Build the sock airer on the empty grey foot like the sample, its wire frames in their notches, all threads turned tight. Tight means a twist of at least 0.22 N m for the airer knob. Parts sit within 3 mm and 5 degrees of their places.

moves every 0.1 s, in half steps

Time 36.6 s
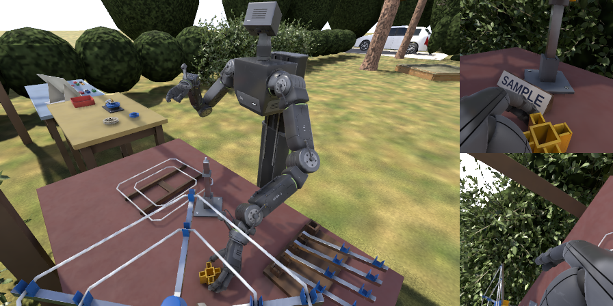C531 R449559471538490408416538461080t513489603i520589604m505590605r492534556l482533550e461610572 L489653336430569485479500598059t513497605i520425605m505426605r491466555l482467549e570607415

L501492503t500489500r500500498l501499498
L502480501i500506500m500507499r500500498l501499498
L502470501r500500498
L502462501r500500498l500500498
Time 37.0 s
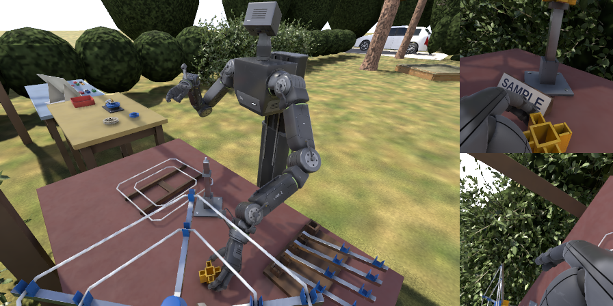C531 R449559471538490408416538461080t513489603i520589604m505590605r492534556l482533550e461610572 L489651336430569485479500598058t513496605i520426605m505426605r491466552l482466547e571606414

L501468503
L501478503i499505500r500500498l500500498
hold
hold
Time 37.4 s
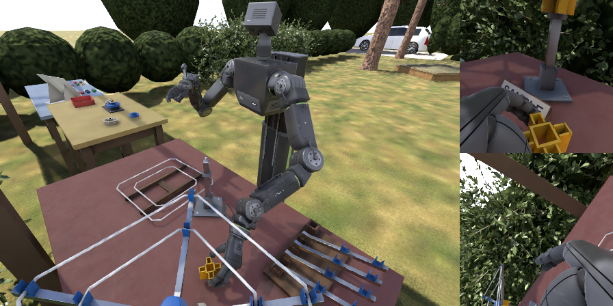C531 R449559471538490408416538461080t513489603i520589604m505590605r492534556l482533550e461610572 L490647336430569485479500598058t513497605i520426605m505426605r491466550l482466545e573605413

Lm500506500r500499498l500499498
hold
L498488510500504500500
L494474526500512500500
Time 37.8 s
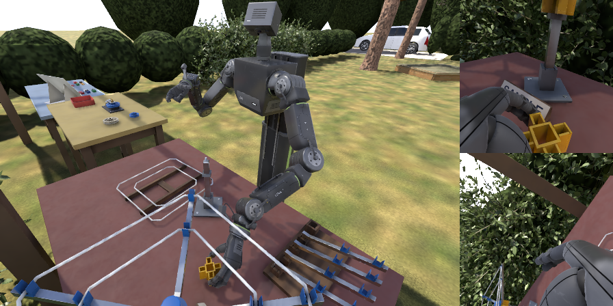C531 R449559471538490408416538461080t513489603i520589604m505590605r492534556l482533550e461610572 L490647336430569485479500598058t513497605i519426605m505426606r492465548l482465543e573605413

L487456542501524498500m500506499r500499499
L481440557501534498500e548450468
L474430563503542497500
L471430566503548497500
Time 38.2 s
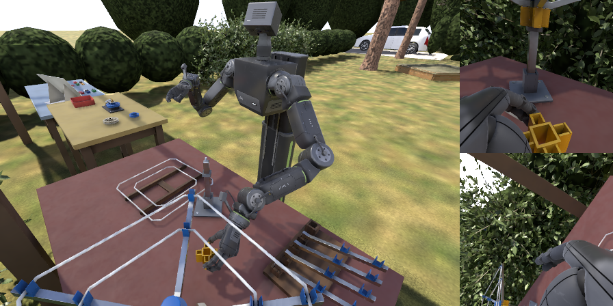C531 R449559471538490408416538461080t513489603i520589604m505590605r492534556l482533550e461610572 L486638345429570497495500600058t513497605i519426605m505426605r492464547l482465543e580598409

L470432561506550496500
L471434559505550498500
L474434556505548498500
L474434556505550498500
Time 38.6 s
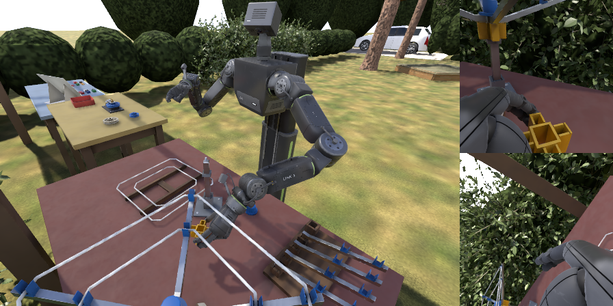C531 R449559471538490408416538461080t513489603i520589604m505590605r492534556l482533550e461610572 L481628355433571519524497597058t513497605i519426605m505427605r492464547l482465543e584585402

L477434555505550498500
L476434557506550500500
L481434557506550502500
L482434560506550502500
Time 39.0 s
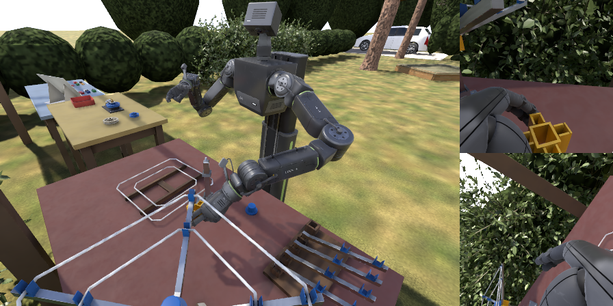C531 R449559471538490408416538461080t513489603i520589604m505590605r492534556l482533550e461610572 L478617365442571539550494586058t513497605i519426605m505427605r492464547l482465543e584577398

L485432561503550503500
L487430564503550503500
L490430565502550505500
L494428567502550505500
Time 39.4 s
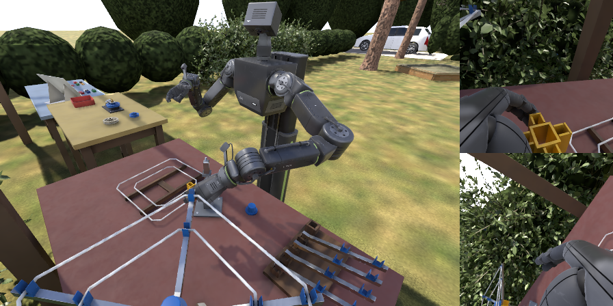C531 R449559471538490408416538461080t513489603i520589604m505590605r492534556l482533550e461610572 L476606376454570555573494569058t513497605i519426605m505427605r492464547l482465543e582575397

L498430568502548505500
L501430570500548504500
L505434571500548506500
L509436573500550506500
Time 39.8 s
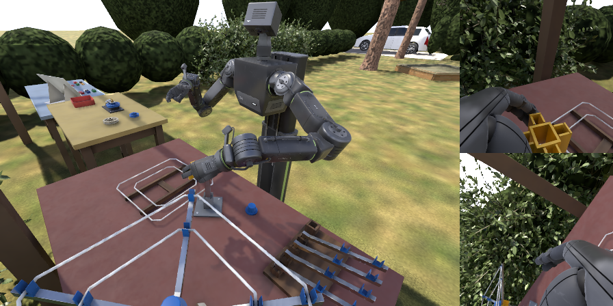C531 R449559471538490408416538461080t513489603i520589604m505590605r492534556l482533550e461610572 L476595388469569566589495546058t513497605i519426605m505427605r492464547l482465543e580575397

L511442574500550506500
L513452573498550506500
L512468570497548503500
L513490568497548503500e470510499
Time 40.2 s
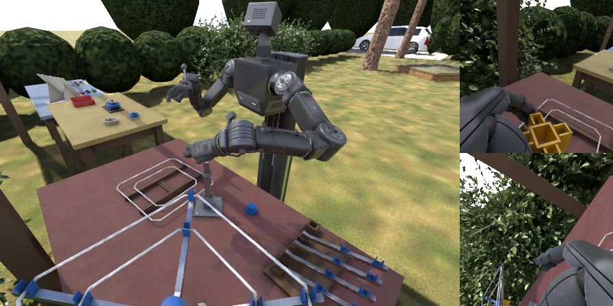C531 R449559471538490408416538461080t513489603i520589604m505590605r492534556l482533550e461610572 L479587400487569571598499519058t513497605i519426605m505427605r492464547l482465543e576576396

L510510558499542502500e477504497
L508524542499532502500e486498496
L506522526500520500500e491494496
L504514512
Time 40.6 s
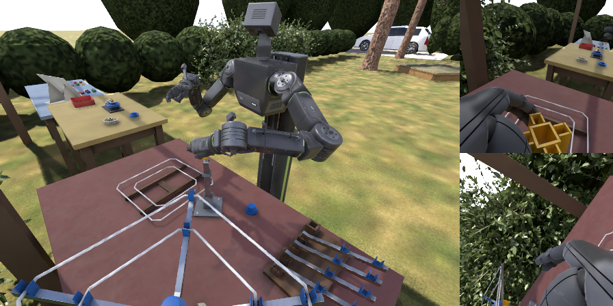C531 R449559471538490408416538461080t513489603i520589604m505590605r492534556l482533550e461610572 L481590407501570572600500499058t513497605i519426605m505427605r492464547l482465543e573576396

hold
hold
hold
L499508502
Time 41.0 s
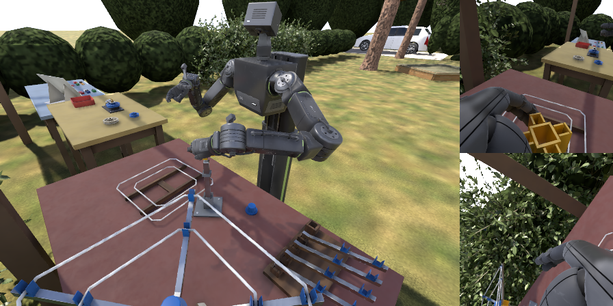C531 R449559471538490408416538461080t513489603i520589604m505590605r492534556l482533550e461610572 L481591408503570572600499497058t513497605i519426605m505427605r492464547l482465543e573576396

L500518500
L501526498499502502500
L501526498
L503524499
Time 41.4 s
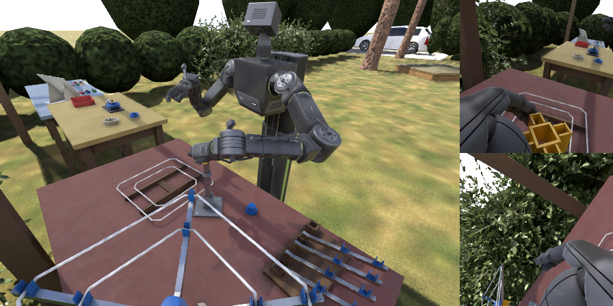C531 R449559471538490408416538461080t513489603i520589604m505590605r492534556l482533550e461610572 L481595408503570572600500496058t513497605i519426605m505427605r492464547l482465543e573577396

L502524501
L501528503
L501534503
L501542503
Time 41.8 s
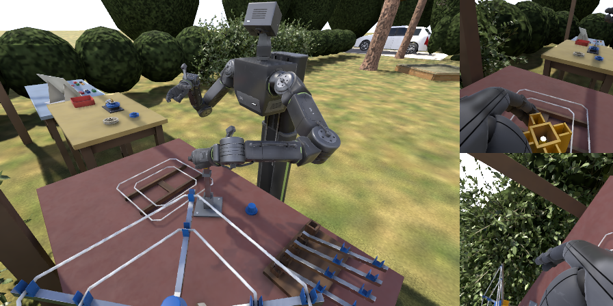C531 R449559471538490408416538461080t513489603i520589604m505590605r492534556l482533550e461610572 L481601407503570572600500496058t513497605i519426605m505427605r492464547l482465543e573579397

L501546503
L501546503
L501542503
L501526503
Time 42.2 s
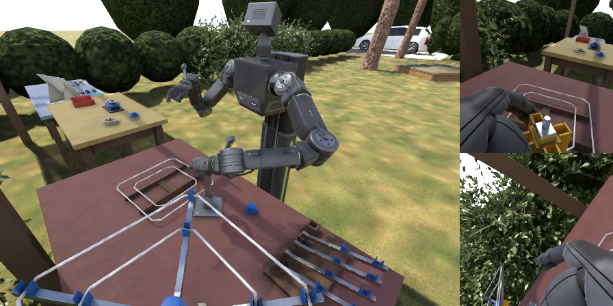C531 R449559471538490408416538461080t513489603i520589604m505590605r492534556l482533550e461610572 L481608407503570572600500496058t513497605i519426605m505427605r492464547l482465543e573582398

L501512503
hold
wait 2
Rt500505501i500492501m500494500 Lt499495500i500502500m500503500
Rt500511501i500486501m500489500 Lt499500500i499500500m500500501
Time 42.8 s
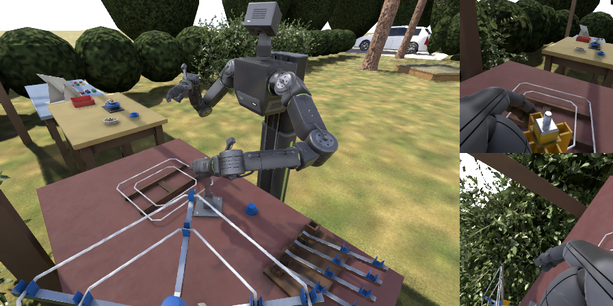C531 R449559471538490408416538461080t513492604i520584605m505587605r492534556l482533550e461610572 L481609407503570572600500496058t513497605i520426605m505426605r492464547l482465543e573582398

Rt500511501i500486501m500488500 Lt500501500i500499500m500499500
Rt500513500i500489500m500488500 Lt500501500i500498500m500498500
Rt500512500i500489500m500488500 Lt500502500i500497500m500498499
Rt500512500i500496500m500489500 Lt500503500i500497500m500497500
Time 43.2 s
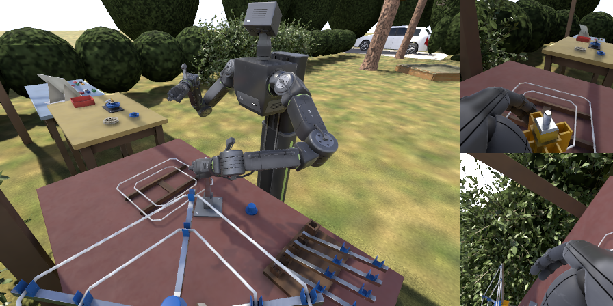C531 R449559471538490408416538461050t513507604i520569606m505571605r492534556l482533550e461610572 L481609408503570572600500496063t513499605i520423605m505424605r492464547l482465543e573582398

Rt500506500i500496500m500495500 Lt500508500i500491500m500491500r500500501l500501502
Rt499500500i500500499 Lt499506500r500503503l501502503
Rt500508499i500494499m500496499r500500499l500500499 Lr500502505l501502505
Rt500501500i500498500m500498500r500500499 Li500499500r500501503l500501503
